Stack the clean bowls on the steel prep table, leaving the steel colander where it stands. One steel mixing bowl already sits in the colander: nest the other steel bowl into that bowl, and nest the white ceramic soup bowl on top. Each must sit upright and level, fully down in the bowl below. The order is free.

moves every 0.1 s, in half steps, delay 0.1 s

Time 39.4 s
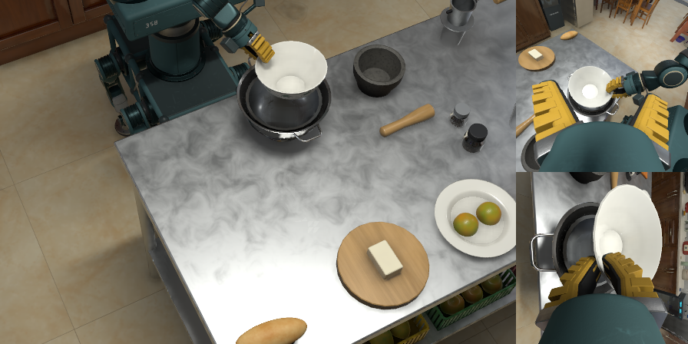C559 R516878560568568472544432442004e428781585 L543828576457550425413499549087e526772682

R500498500
hold
hold
hold
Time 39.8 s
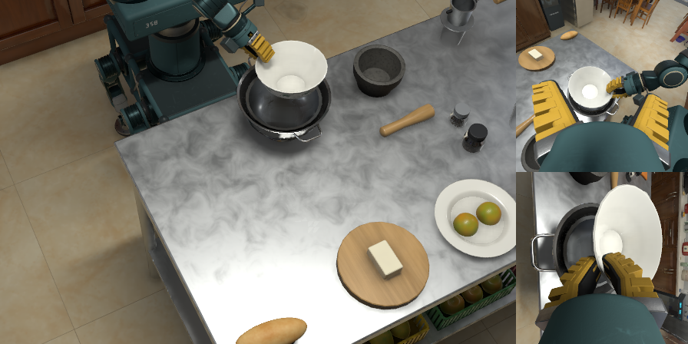C559 R516878560569567473544431442004e428782584 L543827576457550425413499549087e526772682

R502498501
hold
hold
hold
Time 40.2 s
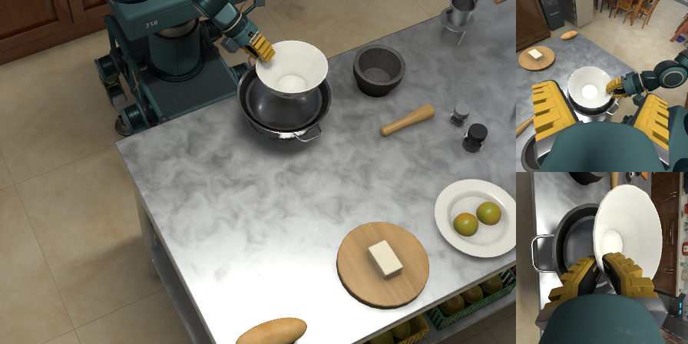C559 R517878560569567473544431442004e428782584 L542827576457550425413499549087e526772682

R493486494500500500500
R487480488503502503500
R487490488508502508500
R488510492512504516500
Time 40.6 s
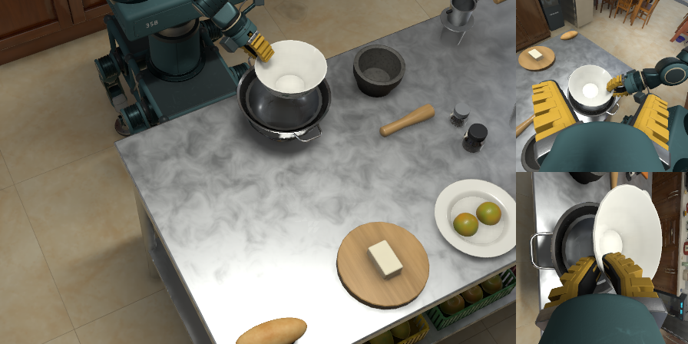C559 R515876559567569473545433441004e427780586 L543828576457550425413499549087e526772682

R495520496516504519500
R500524500516504519500
R499524502516504519500
R501524502516504517500
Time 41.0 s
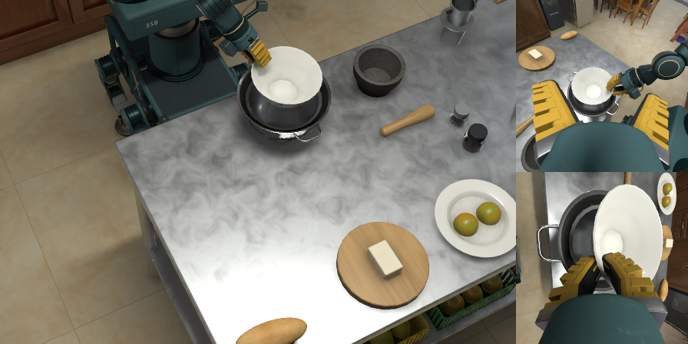C559 R514880558557580480552447433004e433779590 L542828576457550425413499549087e526772682

R502524501514504516500
R502526501514504518500
R504528501512502516500
R504530501511502513500
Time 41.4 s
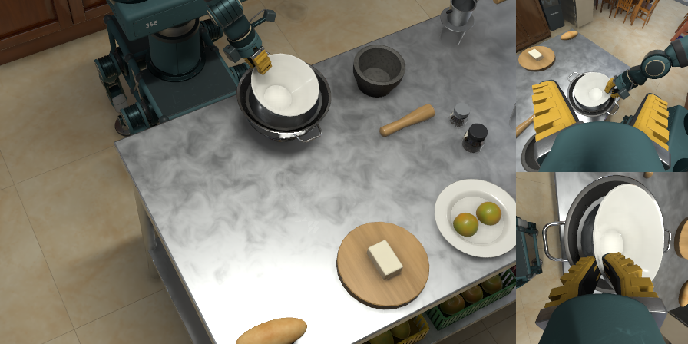C559 R514886558544589489556464425004e444781594 L542828576457550425413499549087e526772682

R502528499508502508500
R502522501505502505510
hold
R500498500500500500532
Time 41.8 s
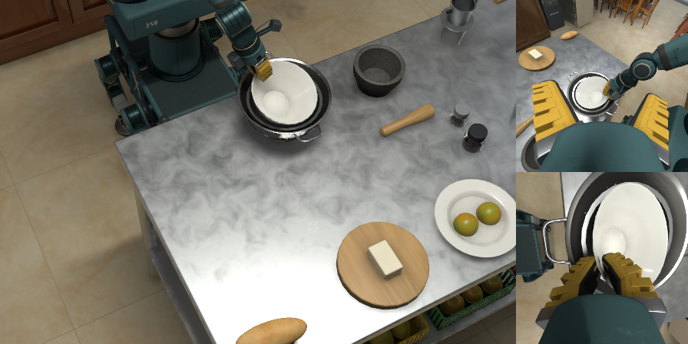C559 R515892558536593495557474423003e451784593 L542827576457550425413499549087e526772682

R501494498
R501494498
hold
hold
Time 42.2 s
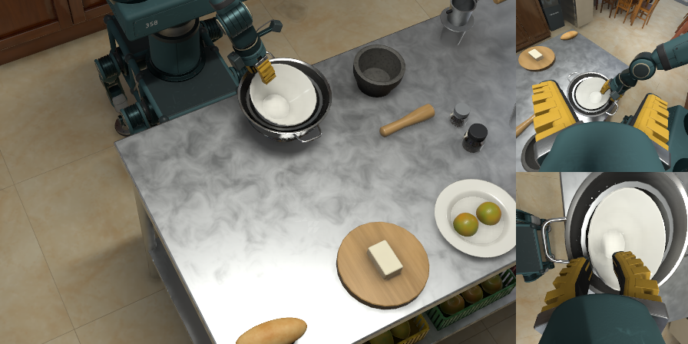C559 R515891558536593495557474423040e451784593 L542827576457550425413499549087e526772682

hold
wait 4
R498500499
hold
hold
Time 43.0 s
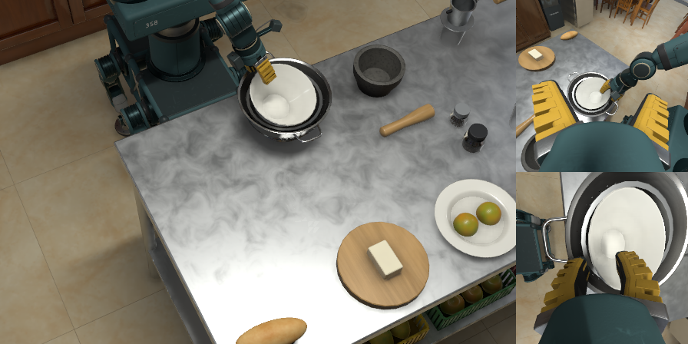C559 R515891558536593495557474423040e450784593 L542827576457550425413499549087e526772682

hold
R500490500
R502478501
R512468495
R522466489
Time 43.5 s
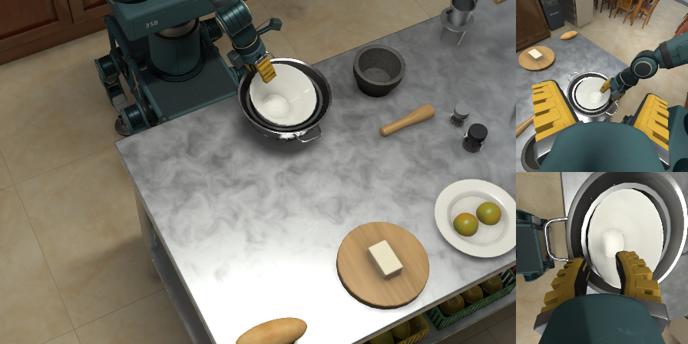C559 R515889558536593495557474422040e450783595 L542827576457550425413499549087e526772682

R523484490
R517508492
R509524496
R503530497
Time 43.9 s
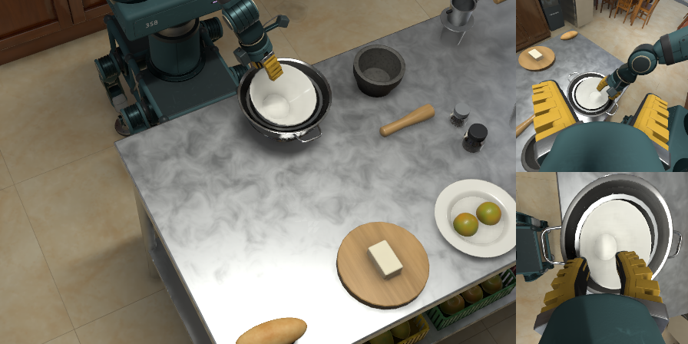C559 R519885556536593495557474422040e452783596 L542827576457550425413499549087e526772682

R501532498
R499536498
R502540494500500500507
R503540490
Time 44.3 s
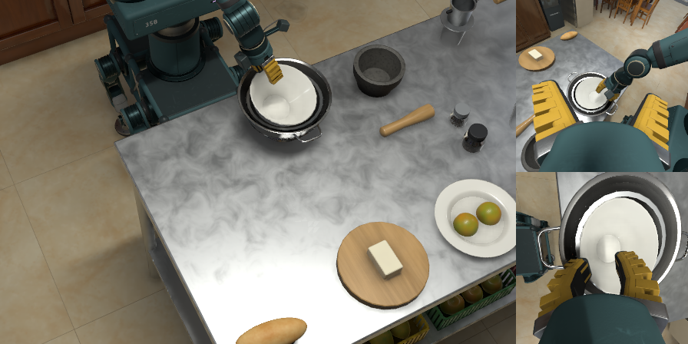C559 R519890557536593496558475422038e454785594 L542827576457550425413499549087e526772682

hold
hold
hold
hold
hold
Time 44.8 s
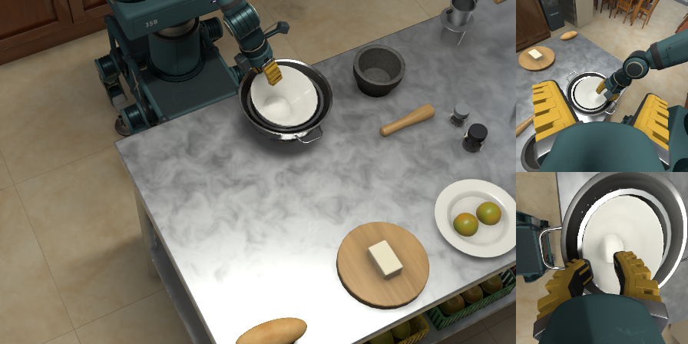C559 R519891556535594496558475422035e454786593 L542827576457550425413499549087e526772682

R504520493
R502506492
R503482490
R503466488
R501478488
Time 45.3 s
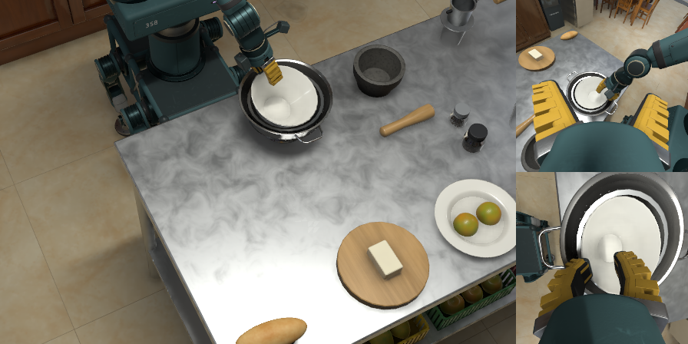C559 R519889555536593496558474422037e453785594 L542828576457550425413499549087e526772682

R501500488
R501522490
R502530494
R501532498
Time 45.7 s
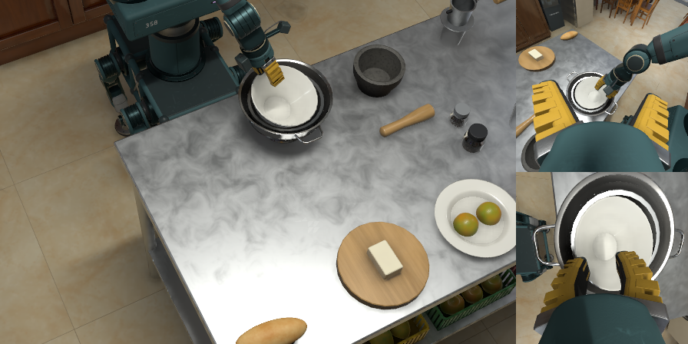C559 R519888553536593496558474422040e453785593 L542827576457550425413499549087e526772682

R501542498
R502546494
R505546491
hold
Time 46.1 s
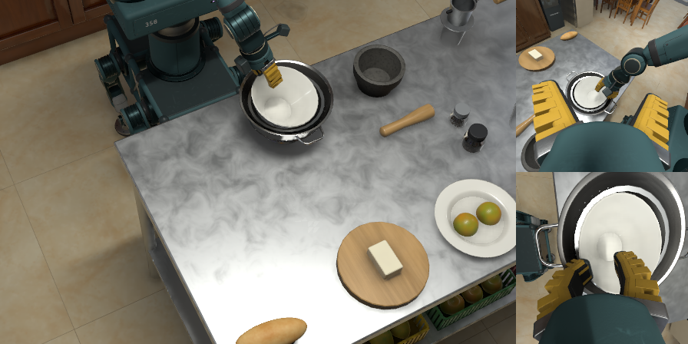C559 R519891554535594497558476422035e454786592 L542827576457550425413499549087e526772682

hold
hold
R500504500
hold
